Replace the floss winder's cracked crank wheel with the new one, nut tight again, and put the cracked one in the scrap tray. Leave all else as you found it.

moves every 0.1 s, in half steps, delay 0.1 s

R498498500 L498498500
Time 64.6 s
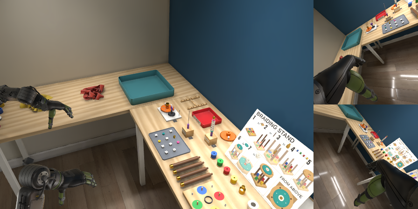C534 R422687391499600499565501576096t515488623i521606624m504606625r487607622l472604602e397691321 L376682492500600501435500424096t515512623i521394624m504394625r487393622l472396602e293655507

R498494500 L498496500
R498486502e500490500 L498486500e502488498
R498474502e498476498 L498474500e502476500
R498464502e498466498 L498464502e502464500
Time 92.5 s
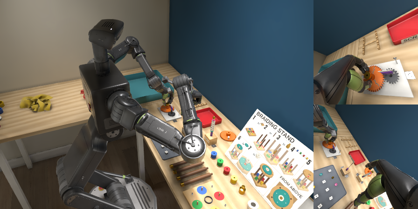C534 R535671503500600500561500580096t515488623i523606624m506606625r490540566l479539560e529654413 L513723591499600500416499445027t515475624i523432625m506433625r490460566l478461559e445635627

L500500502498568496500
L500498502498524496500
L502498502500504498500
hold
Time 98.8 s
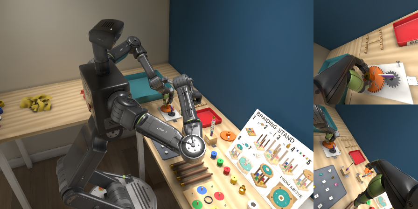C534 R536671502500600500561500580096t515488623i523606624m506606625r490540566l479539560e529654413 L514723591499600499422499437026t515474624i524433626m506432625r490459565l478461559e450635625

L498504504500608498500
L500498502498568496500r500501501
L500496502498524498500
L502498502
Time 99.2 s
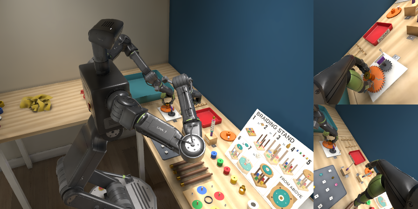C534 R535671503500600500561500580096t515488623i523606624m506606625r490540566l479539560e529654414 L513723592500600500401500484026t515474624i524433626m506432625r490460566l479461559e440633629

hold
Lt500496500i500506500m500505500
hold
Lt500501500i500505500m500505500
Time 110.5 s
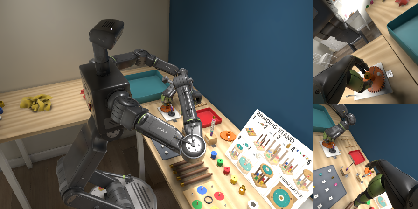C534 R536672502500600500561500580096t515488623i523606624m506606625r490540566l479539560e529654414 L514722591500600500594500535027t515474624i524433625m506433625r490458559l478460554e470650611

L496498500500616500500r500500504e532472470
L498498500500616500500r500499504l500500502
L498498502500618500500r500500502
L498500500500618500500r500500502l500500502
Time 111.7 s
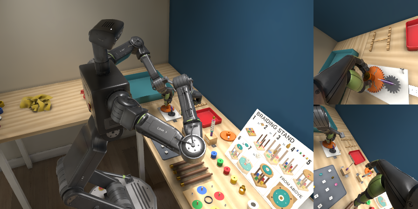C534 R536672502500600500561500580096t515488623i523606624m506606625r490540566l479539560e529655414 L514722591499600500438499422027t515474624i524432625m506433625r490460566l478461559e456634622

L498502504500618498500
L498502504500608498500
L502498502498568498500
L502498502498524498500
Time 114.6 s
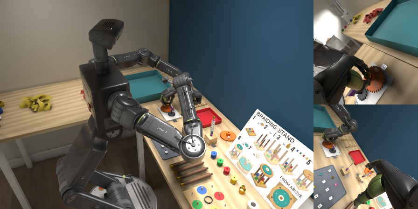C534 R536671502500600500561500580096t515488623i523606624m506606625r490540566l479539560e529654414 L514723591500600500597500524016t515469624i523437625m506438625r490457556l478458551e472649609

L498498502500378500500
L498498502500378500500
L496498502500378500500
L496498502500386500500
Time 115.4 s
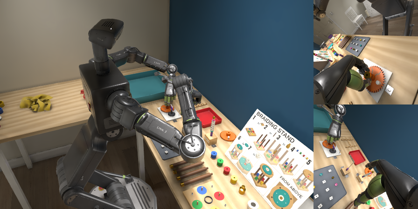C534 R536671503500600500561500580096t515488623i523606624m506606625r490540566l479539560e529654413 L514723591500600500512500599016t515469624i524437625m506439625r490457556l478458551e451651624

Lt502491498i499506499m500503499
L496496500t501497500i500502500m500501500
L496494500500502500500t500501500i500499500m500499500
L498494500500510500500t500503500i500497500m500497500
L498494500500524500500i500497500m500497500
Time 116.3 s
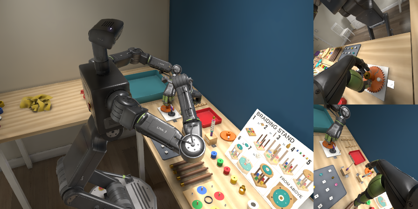C534 R535671503500600500561500580096t515488623i523606624m506606625r490540566l479539560e529654414 L513722591501600499561500579024t515473624i524433626m505435625r490457556l478458551e464651616

L498496500500618500500m500498500r500502504l501502502
L498496502500618500500t500501500r500501503l500501503
L498498500500618498500m501498500r500503504l500502505
L498498500500618498500r500501505l500501504
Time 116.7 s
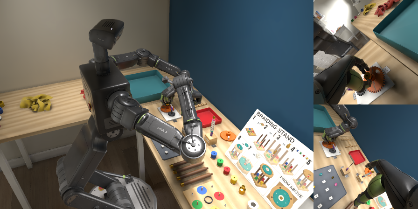C534 R536671502500600500561500580096t515488623i523606624m506606625r490540566l479539560e529654414 L514722591500600499600500505025t515473624i524433626m506433625r490458559l478459553e473648608

L498498502500618498500l500500503
L498498500500616500500r500500504l501500502e502464500
L498498500500616500500r500500502l501500502
L498498500500616498500r500500502
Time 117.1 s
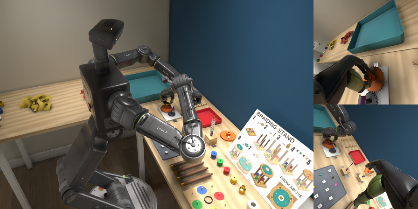C534 R536671502500600500561500580096t515488623i523606624m506606625r490540566l479539560e529654414 L514722591500600500568500427026t515474624i524433626m506432625r490459564l478460557e473640608

L498498502500616498500r500500502l500500501
L498498502500616500500
L498498500498616500500l500501501
L498498500498616498500e431490552
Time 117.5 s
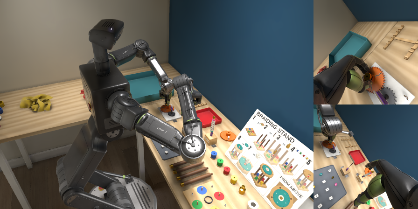C534 R536671502500600500561500580096t515488623i523606624m506606625r490540566l479539560e529654414 L514722591500600500487500401027t515474624i524433626m506432625r490460566l478460559e465633615

L498500502498616498500e408514563
L498502502500616498500e392524566
L500502502500616498500
L500502502498608498500
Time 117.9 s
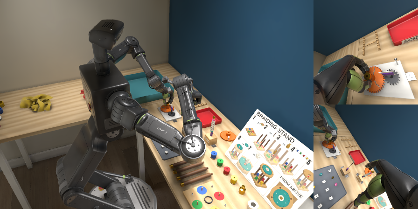C534 R535671503500600500561500580096t515488623i523606624m506606625r490540566l479539560e529655414 L514723591499600500416499446027t515474624i524433626m506432625r490460566l478461560e445635627

L500500504498568496500
hold
hold
L500498500500498500500
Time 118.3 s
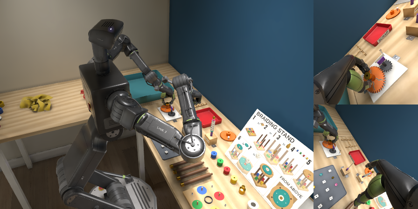C534 R535671503500600500561500580096t515488623i523606624m506606625r490540566l479539560e529655414 L514723592500600500401500484027t515474624i524433626m506432625r490460566l478461560e439633629

L500498500t500501500i500506500m500505500
hold
Li500505499m500505500
Lt500496499i499502499m500501499
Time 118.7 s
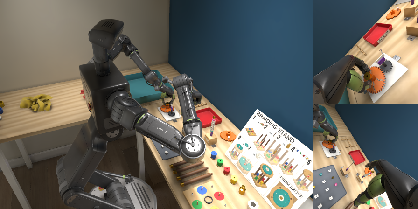C534 R535671503500600500561500580096t515488623i523606624m506606625r490540566l479539560e529655414 L514723592500600500401500484023t515475624i524438626m506437625r490460566l478461560e439633629

Lt501490499i499504499m500502499r500500498l501499498
Lt501484497i499506498m500505498r500500497
L498498500500492500500t502482496i499508498m499506498r500500497l501500497
L500498500500452502500i499508497r500500497l501500498
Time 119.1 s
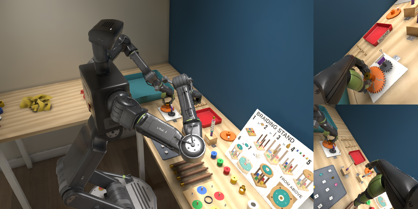C534 R535671503500600500561500580096t515488623i523606624m506606625r490540566l479539560e529655414 L514723592500600500402500481018t514472624i524439625m506439624r490460564l479460557e440634629

L500498498500408502500t502483495i498510497m500506498r500500497l500500498
L500498498502384500500m500506498r500500497l500500498e584530464
L500498500502378500500t503482495r500500497l500500498
L500498500502380502500
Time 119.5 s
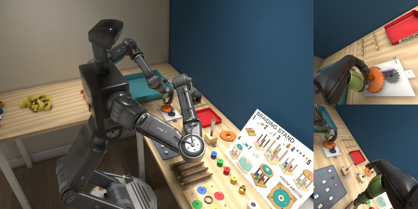C534 R536671503500600500561500580096t515488623i523606624m506606625r490540566l479539560e529655414 L514723592500600499442499419017t512472624i523441625m506439624r490460560l479460554e454640623

L498498500502378502500t505482495i499507498r500499497l500499498
L498498500502378502500
L498500498502378502500e561514447
L498500498502380502500t507482495m500507497r500499498l500499498e559486447
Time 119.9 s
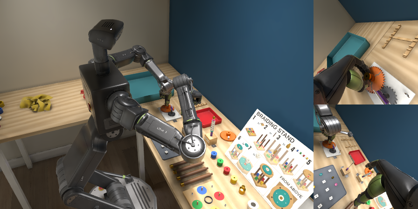C534 R535671503500600500561500580096t515488623i523606624m506606625r490540566l479539560e529654414 L513723591500600499527499404017t512471624i524441625m506439625r490459558l478460552e468646613

L498498500502380502500e544484456
L500498500502378500500e526504471
L500498500502378500500i498509497r499499499e515506481
L500500500500380500500
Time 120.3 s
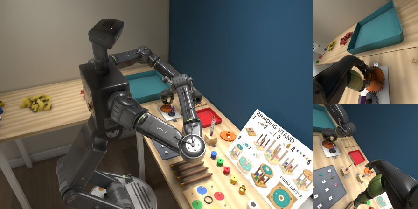C534 R536672502500600500561500580096t515488623i523606624m506606625r490540566l479539560e529654414 L513723591500600500591501459016t515470624i524440626m506438625r490458556l478459551e475645606

L500498500500378500500
L500498500500378500500t503485495m500509496r500499500
L500500502500378500500e466512534
L500498502500378500500
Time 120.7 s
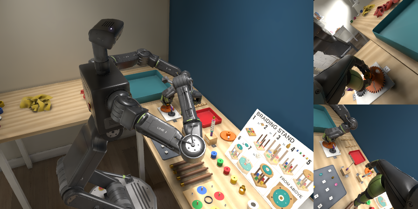C534 R536671502500600500561500580096t515488623i523606624m506606625r490540566l479539560e529654414 L513723591499600500589501545016t515470624i524439626m507438625r490457556l478459551e470649611

L500498502502378500500e431512556
L500498500502380500500
L500498502500386498500
L498494502498428498500
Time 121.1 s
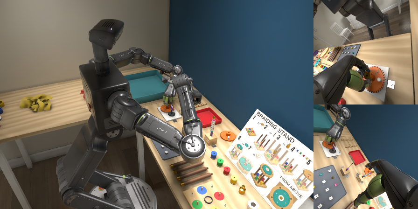C534 R535671503500600500561500580096t515488623i523606624m506606625r490540566l479539560e529654414 L514723591499600500524500597016t517470624i524439626m507439625r490457556l478459551e454650622

L498490500498472498500
hold
L500496500t500490497i499508497m499505498
hold
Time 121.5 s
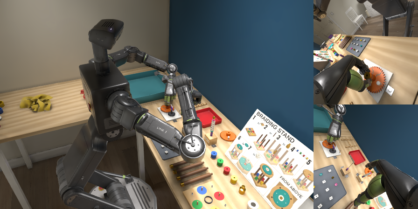C534 R536671503500600500561500580096t515488623i523606624m506606625r490540566l479539560e529655414 L514722591500600500512500599017t516471624i524440626m507439625r490457556l478459551e451650624

hold
R490504528t500511501i500485501m500488500 L498490500t500488497
R485510559 L498480500t501489497
R479516585t500513501i501488500m500488500 L500472502i498507498
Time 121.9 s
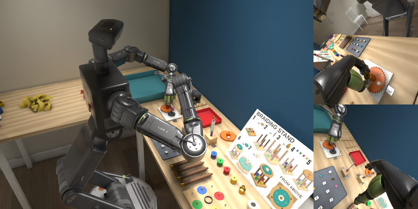C534 R534673508500600500561500580083t515497624i523593626m506597625r490540566l479539560e533656421 L514720591500600500512500599017t515471624i524440625m506439625r490457556l478459551e450649625

R475518601t500512500i501490500m500488500 L498468504
R470518613t500511500i500495500m500489500 L493458514
R467514620t500504500i500495500m500495500 L487452527
R467510622i499500500 L473462555
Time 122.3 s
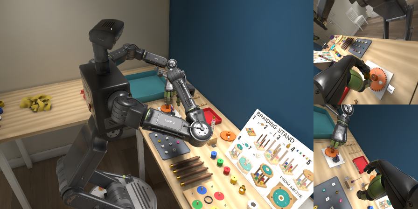C534 R529677532500600500561500580061t515509624i524584625m506585625r490540566l479539560e540660448 L513712594500600499512501599017t515471624i524440625m506439625r490457556l478459551e448645626

R469508623t500508500i500495500m500496500r500500499l500500499 L466478580
R469518621t500503500i500499500m500498500r501500500 L461488594
R472532617t500509499i500495499m500494499r500500499e482504603 L459490596
R474550609502500500500t500498500i500501500m500501500r500500501 L459490594t501488497
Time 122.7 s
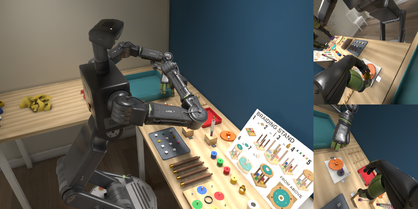C534 R522681558500600499561500580053t515514624i524581625m506581625r491540566l478539559e538660474 L505709613500600499512501599017t515471624i524440625m506439625r490457556l478459551e440644629

R477566601 L463488586
R477578591 L470490570502500502500
R479584585502500500500 L475492557t501486497i498509497m500506498
R484584575e463526554 L486494531t500489497i499507497m500505498
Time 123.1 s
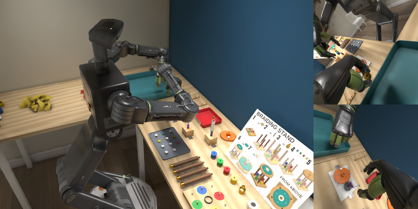C534 R517697579500600499560501580057t515511625i524582626m506583625r490540566l478539559e530666490 L498707630500600499511501599017t515471624i524440625m506439625r490457556l478459551e437644630

R484578565e473502547
R489562549e484482537 Lt501489497i499507498
R492548536e486486529
R497526518 L498498496
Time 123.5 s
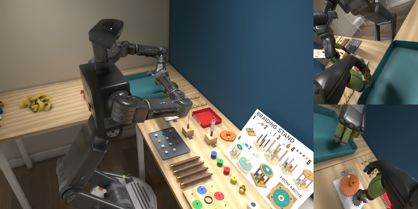C534 R514712591500600499560500580057t515511625i524582626m506583625r490540566l478539559e525665498 L497707631499600500512501599017t514471624i524441625m506439625r490457556l478459551e437644630

R500508504
hold
hold
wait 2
R500498494 L498496496
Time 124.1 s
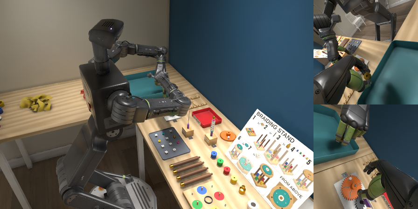C534 R514713592500600500560500580057t515511625i524582626m506583625r490540566l478539559e525665499 L497707631499600500512500599017t514471624i524441625m506439625r490457556l478459551e437644630

L498496494
L500496494
L500496496
hold
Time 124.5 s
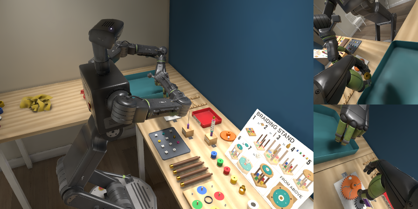C534 R514713592500600500561500580057t515511625i524582626m506583625r490540566l478539559e525666499 L497707631499600500512500599017t514471624i524441625m506439625r490457556l478459551e437644630

hold
R496516494t500512500i500488500m500488500
R492536492
R492546492t500503500i500497500m500496500
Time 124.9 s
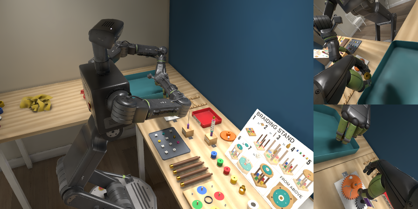C534 R513717591500600500560500580039t515519625i524573626m506574626r490540566l478539559e524668498 L497707631499600500512500599017t514471624i524441625m506439625r490457556l478459551e437644630

R494546492t501512497i499494498m500494498r500500498 Lt503488497
R496544494t500503500i500497500m500497500r500500499
R498538496t501512498i500492499m500493499r500500499
R498528496t500498501i501500501m500500501r500500501
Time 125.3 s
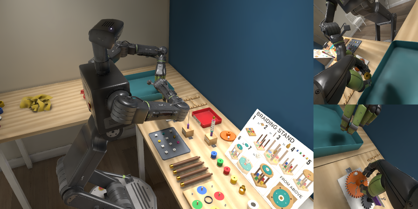C534 R513727590500600500560500580027t515527624i523568625m506569625r490540565l478539559e522673497 L497707631499600500512500599017t515472624i524440625m506439624r490457556l478459551e437644630

R498518496
R500510498t499495501
Ri500501500
Rt500499500
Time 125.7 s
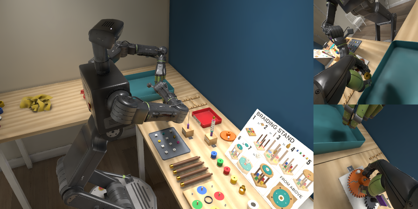C534 R513729590500600500560500580031t515523624i524570626m506570626r490540566l478539559e522675497 L497707631499600500512500599017t515472624i524440625m506439624r490457556l478459551e437644630

hold
Rt500506500i500494500m500495500
hold
Rt500505500i500494500m500494500
Rt500500499i500494500m500494500
Rt500499500i500494500m500494500
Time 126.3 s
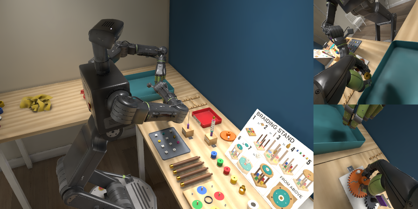C534 R512729590500600500560500580021t515528625i524563626m506564626r490540566l478539559e522674497 L497707631499600500512500599017t515472624i524440625m506439624r490457556l478459551e437644630

Ri500498500m500494500
Rm500494499
R498498496m500497500
Rt501509498i499494498m500497498r500500499
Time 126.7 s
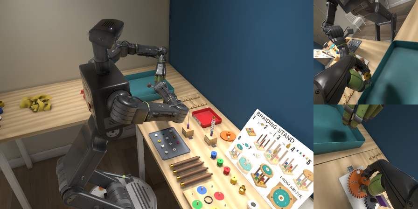C534 R513729591500600500560500580019t515526625i524561626m506558626r490540566l478539559e522674497 L497707631499600500512500599017t515472624i524440625m506439624r490457556l478459551e437644630

Rt501516496i498490497m500495497r500500497l501501498 Lt501488497
Rt501520494i498488496m500492495
Rt501513496i498491497m500494497r500500497l501501497
R498494498r500500497
